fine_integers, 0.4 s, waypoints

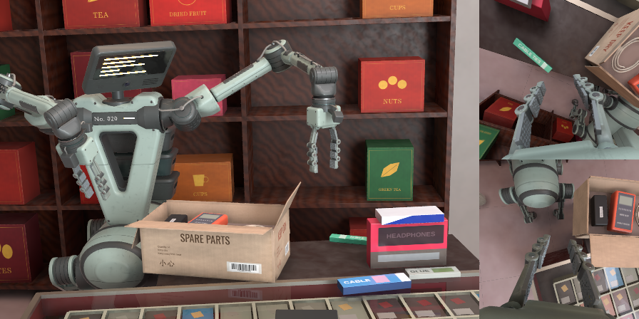R 532 56 783, -43 13 -89, 32 95 -2, 40. L 321 641 794, 0 -1 -100, 63 -78 1, 60. Camera 2128 595 1240, -97 -10 -23, -9 99 -4
53174,5637,78323,-4428,-26436,-802,3985,32118,64070,79373,29568,10426,-9,6016

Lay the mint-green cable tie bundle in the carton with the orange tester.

53515,8999,68141,-6395,-23530,-1244,3985,31710,75601,69457,27095,15969,-35,6015
